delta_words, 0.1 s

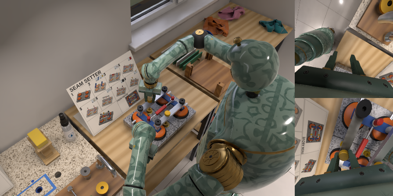R 33 971 800, 0 100 0, 98 0 -18, 29. L 1 982 473, 0 100 0, -88 0 48, 41. Base. Camera 1123, 2 77 64, 100 -2 0

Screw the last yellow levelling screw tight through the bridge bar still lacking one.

R up 1 open 10 B500500500
